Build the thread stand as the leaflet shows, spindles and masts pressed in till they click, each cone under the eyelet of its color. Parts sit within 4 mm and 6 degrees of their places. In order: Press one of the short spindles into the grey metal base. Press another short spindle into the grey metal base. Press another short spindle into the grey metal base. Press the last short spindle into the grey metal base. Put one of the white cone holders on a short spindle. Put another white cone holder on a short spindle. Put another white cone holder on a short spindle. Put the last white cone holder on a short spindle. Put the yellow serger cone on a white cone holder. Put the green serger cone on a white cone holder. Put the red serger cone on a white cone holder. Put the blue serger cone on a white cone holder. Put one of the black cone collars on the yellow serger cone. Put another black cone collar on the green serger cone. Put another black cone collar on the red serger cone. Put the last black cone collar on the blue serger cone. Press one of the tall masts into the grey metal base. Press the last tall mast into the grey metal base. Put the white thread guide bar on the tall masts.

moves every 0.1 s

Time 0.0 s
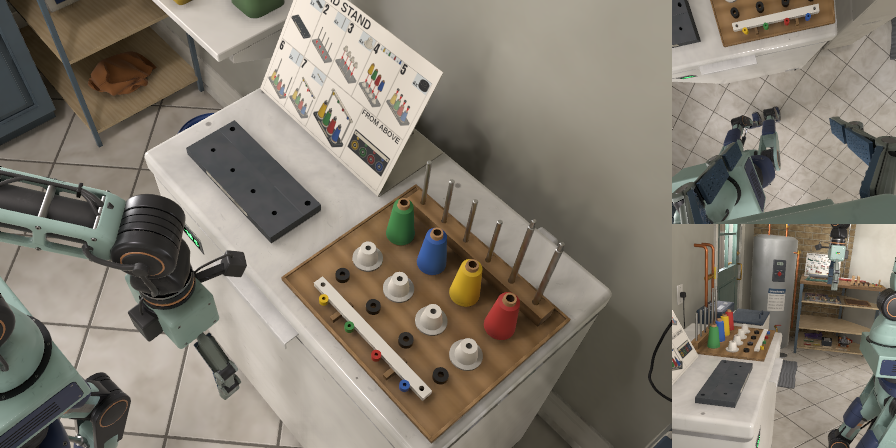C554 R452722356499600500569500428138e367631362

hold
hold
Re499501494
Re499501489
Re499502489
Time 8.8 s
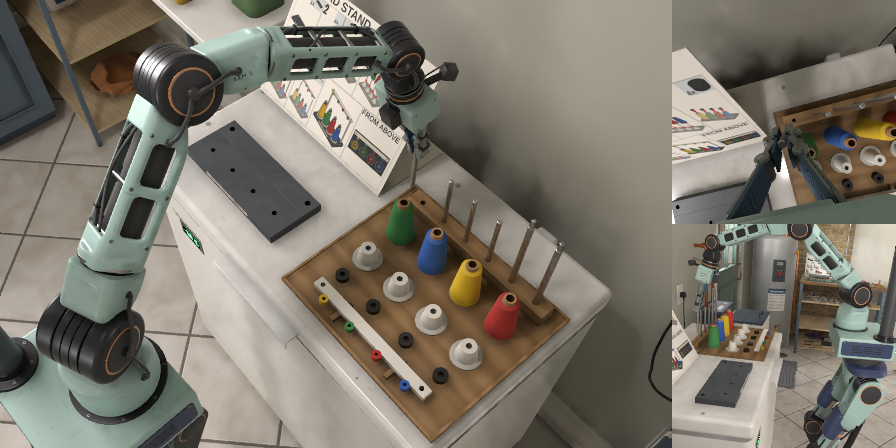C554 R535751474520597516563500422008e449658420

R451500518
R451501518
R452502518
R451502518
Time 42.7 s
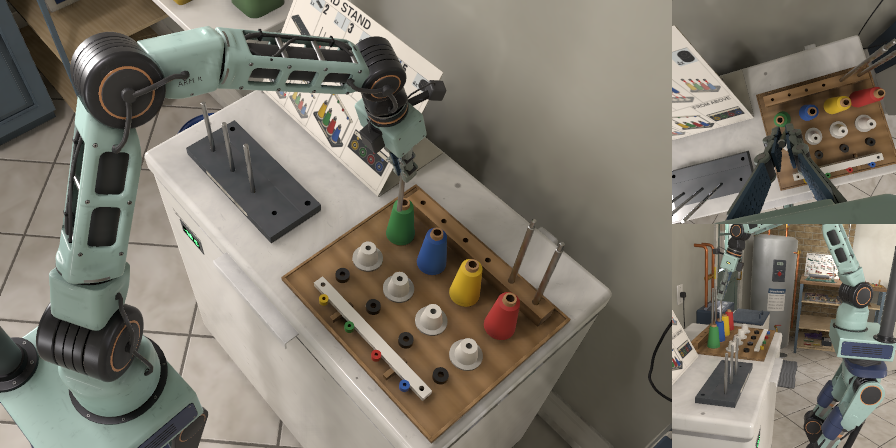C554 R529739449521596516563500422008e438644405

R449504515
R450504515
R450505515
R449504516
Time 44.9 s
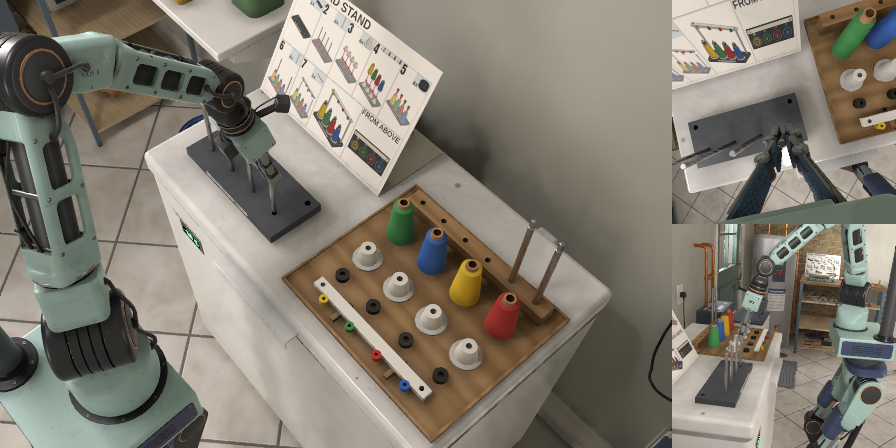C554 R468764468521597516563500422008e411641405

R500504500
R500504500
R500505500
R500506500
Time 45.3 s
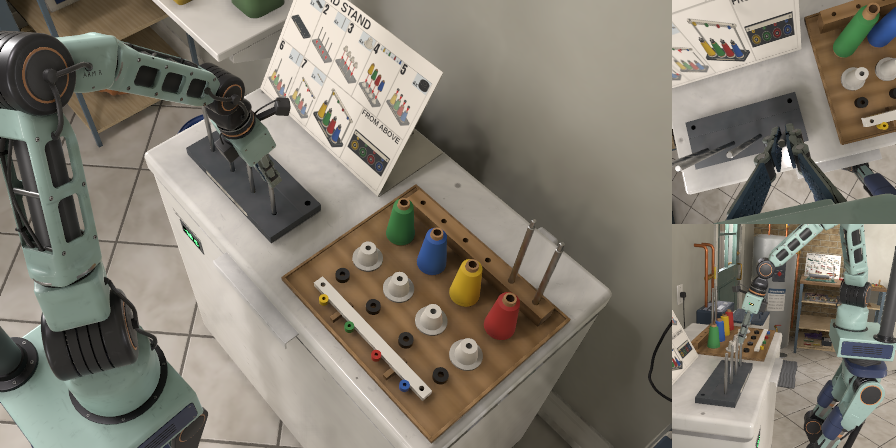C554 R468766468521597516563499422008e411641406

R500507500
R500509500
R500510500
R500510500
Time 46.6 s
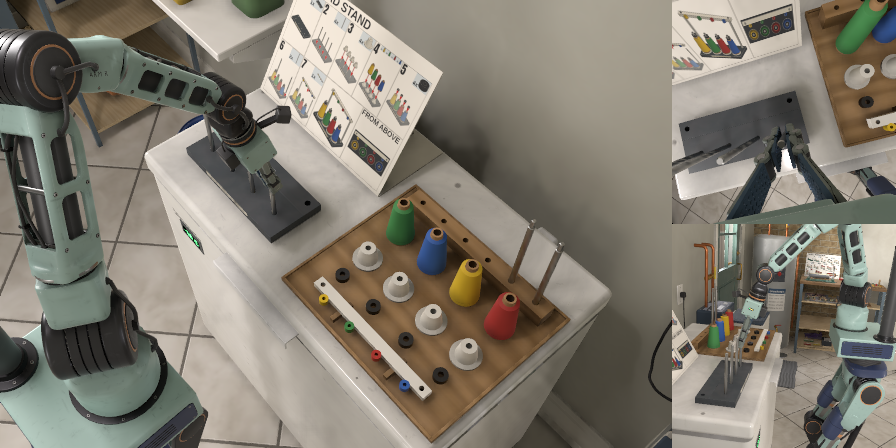C554 R468771468521596516563500422008e412643409

R500497500
hold
hold
R500498500500500500521
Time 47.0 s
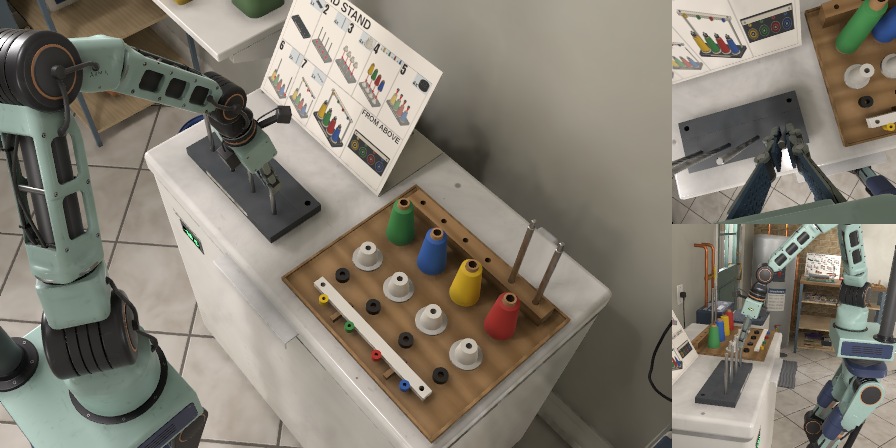C554 R468771468521597516563499422008e412643409

R500499500
hold
R499500500
R499492500
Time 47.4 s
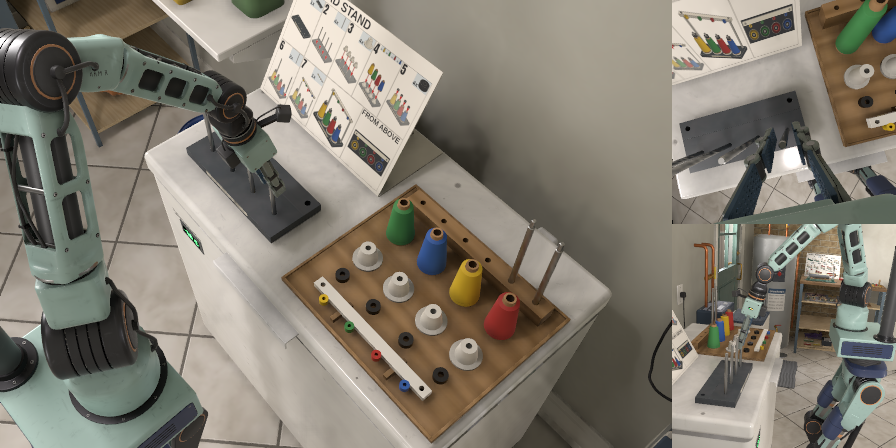C554 R468770468521597516563499422030e412643409

R500480499
R500466499
R500457500
R502458499
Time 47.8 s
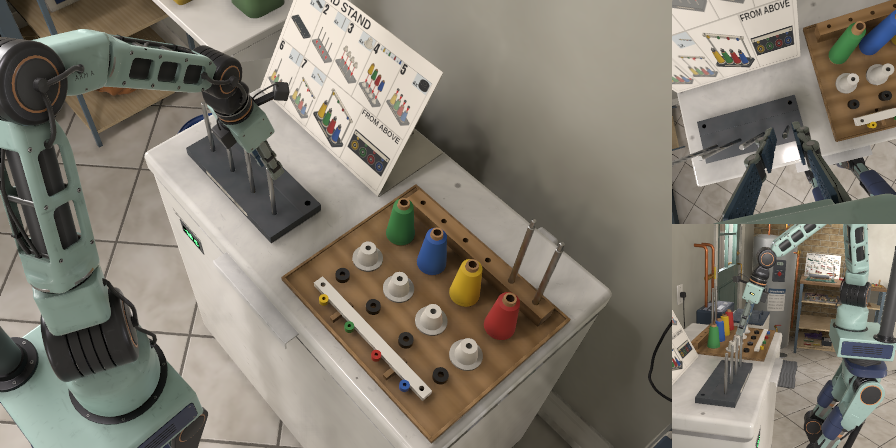C554 R468755468521596516563500422030e411638400

R505465497
R513480493e503496491
R522494489498500501511e506500501
R532509483497500503500e512505513
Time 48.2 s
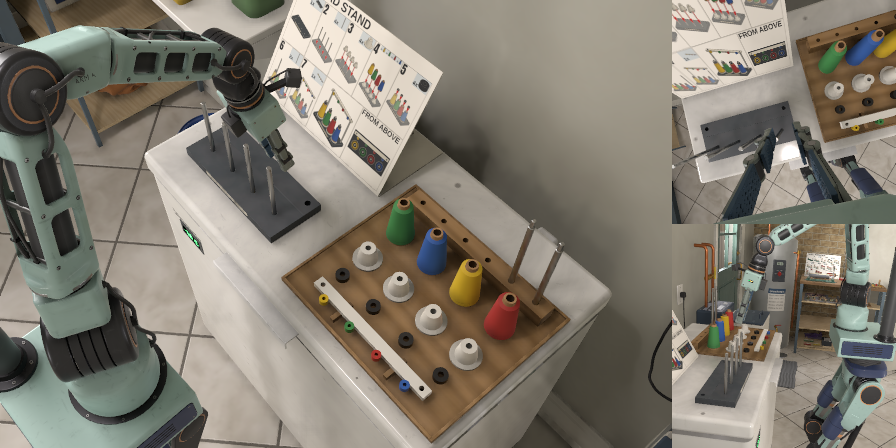C554 R474747465520597515563499422032e413636394

R539519479496500505500
R542523478495500506500
R541524479495500507517
R541524478494500507500
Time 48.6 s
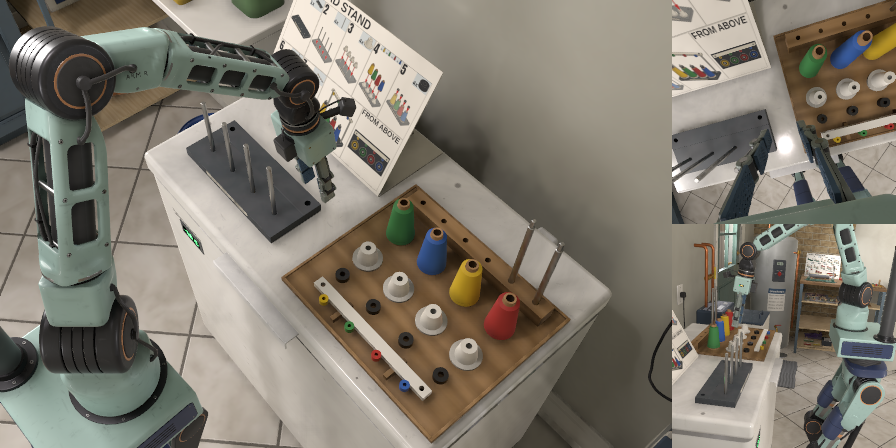C554 R493758455509599507563500422052e423641406

R541524478494500507500
R540524479495500506500
R539527479496500504500
R532532482498500502500e530523517
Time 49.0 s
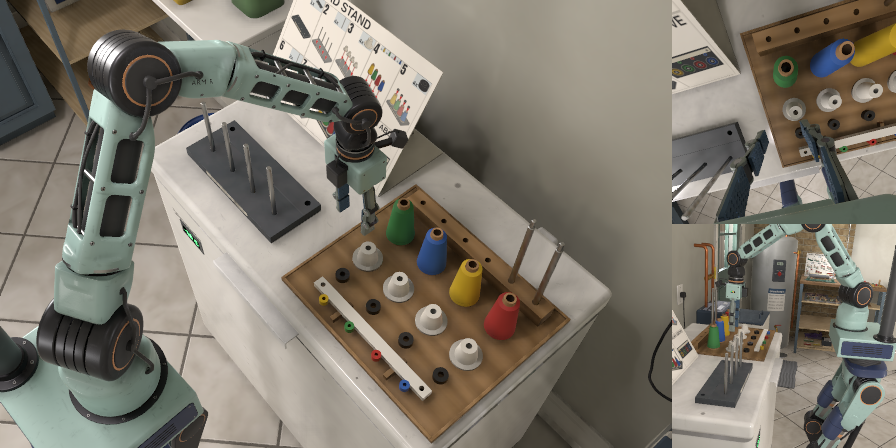C554 R508767446501600500563500422058e439651416

R525535486499500501500
R514530493
R506524497
R501514499
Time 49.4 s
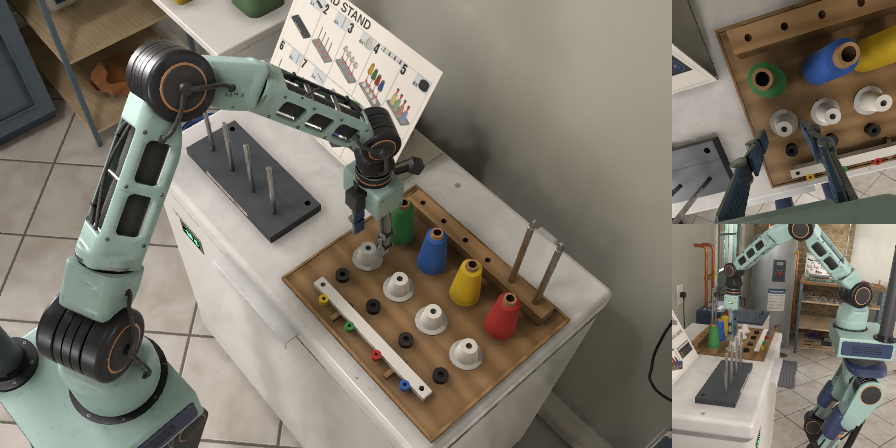C554 R516781442499600499563500422058e448659421

R500507499
R500502500
hold
hold
R500500500
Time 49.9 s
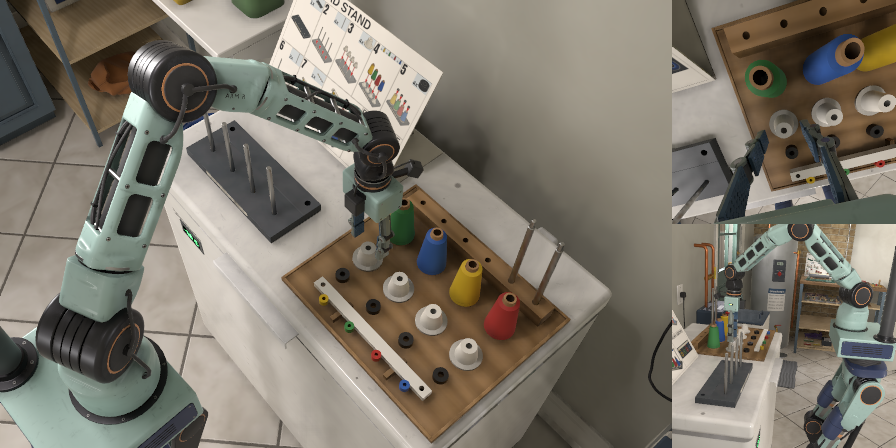C554 R516782442500600499563500422058e449660421

hold
hold
R499509500
R498518500500500500492
R499520500
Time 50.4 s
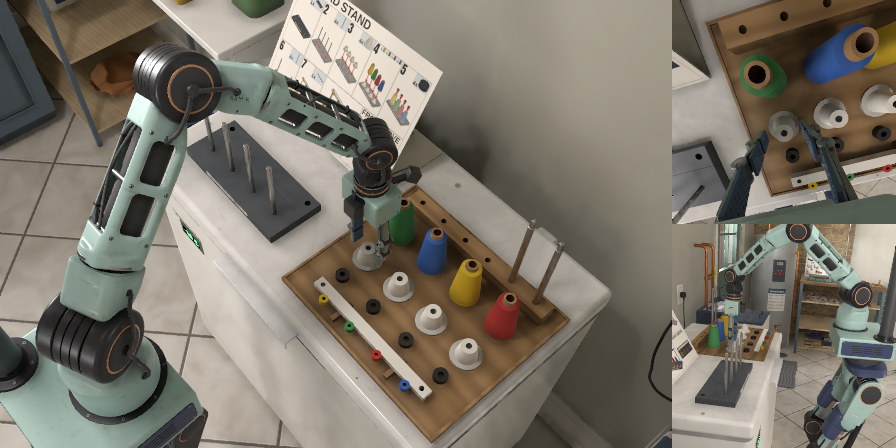C554 R515787442500600499563500422054e450661422

R500516500500500500470
R500509500
R500503500
hold
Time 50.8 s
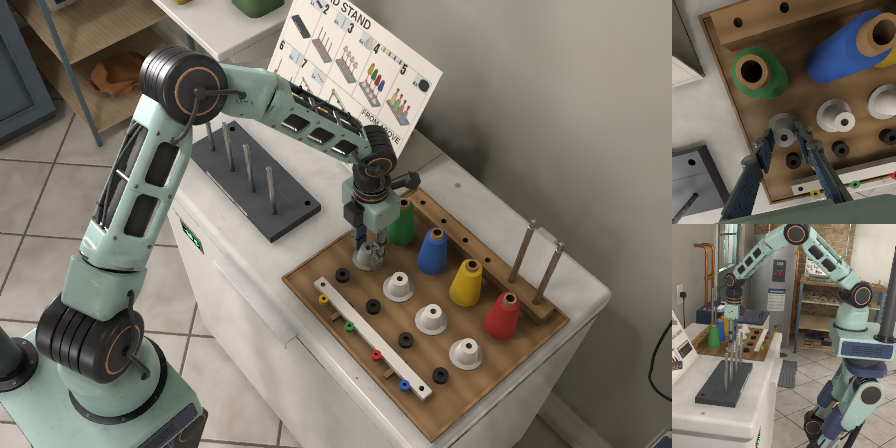C554 R515790442500600499563500422036e451663424

R500501500
hold
hold
R500491500
R499480502
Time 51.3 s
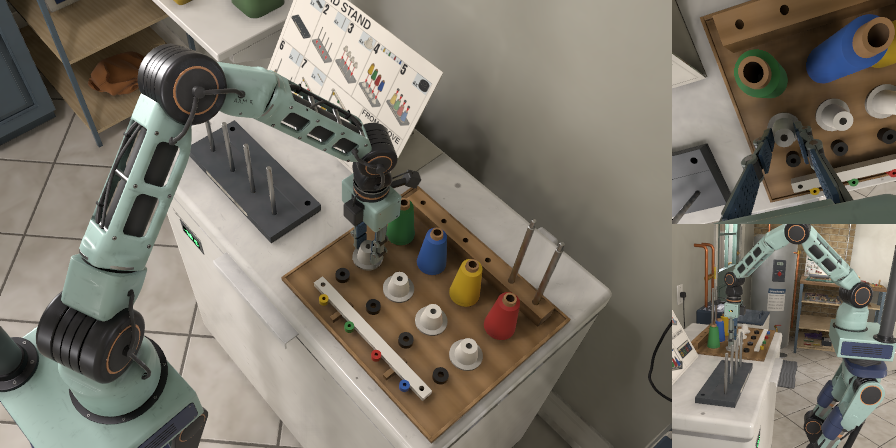C554 R515788443500600499563500422036e451663423

R497467509e486487495
R495461518e482488497
R490465531e482494502
R485473542e483500508
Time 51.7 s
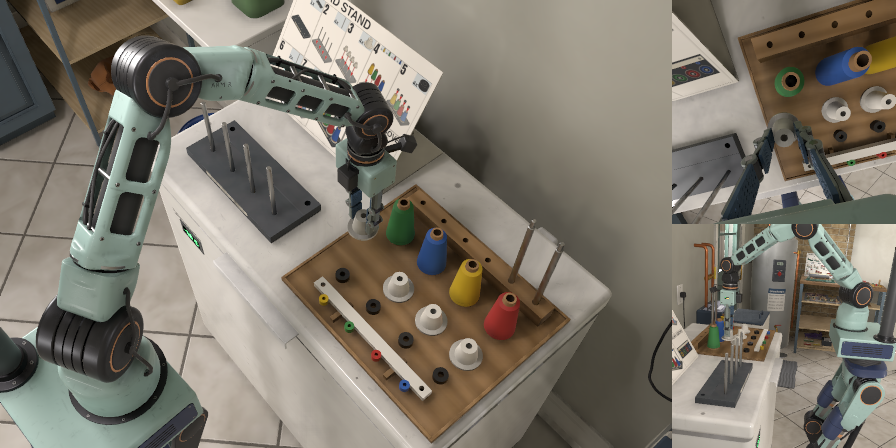C554 R513774450500600500563500422036e444658422

R481479547e484504511
R478483547e485505511
R476485545e485505510
R473485544e485505510
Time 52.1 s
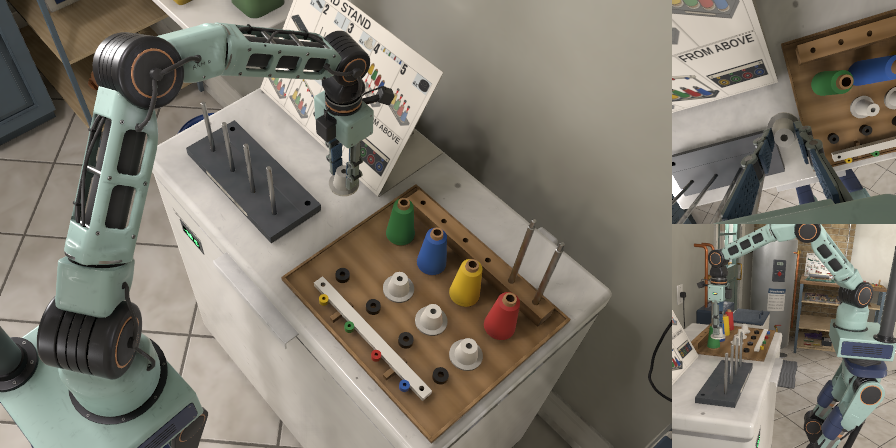C554 R502765473500600499563499422036e437660427

R469484543e484505509
R468484540e484505508
R465484538
R463484534
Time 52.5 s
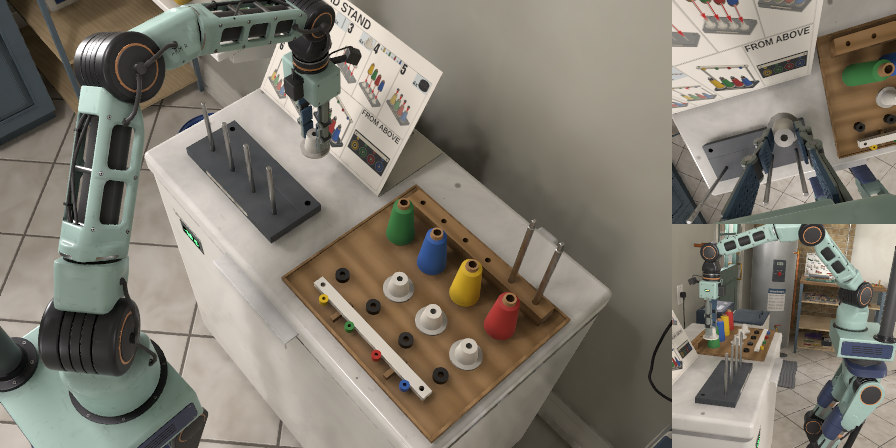C554 R488758490500600499563499422036e430662431

R459483532
R458484528
R455484526
R454484523
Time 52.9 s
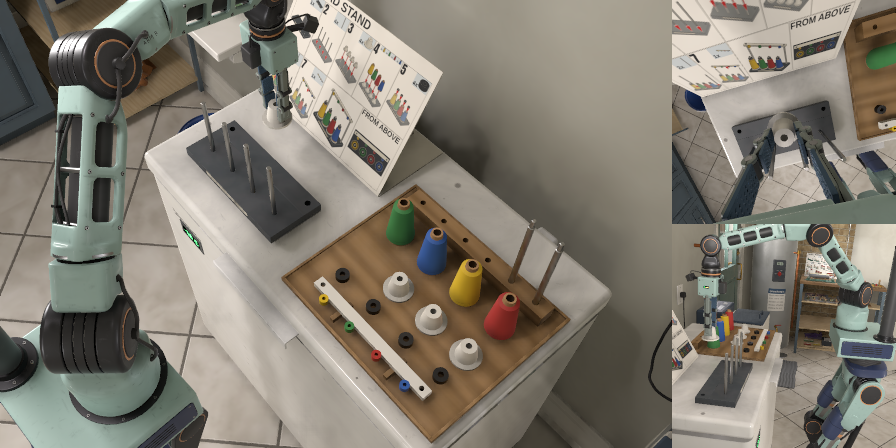C554 R469751502500600499563499422036e422662432

R453484519e477500500
R452484516
R450484514
R451485511
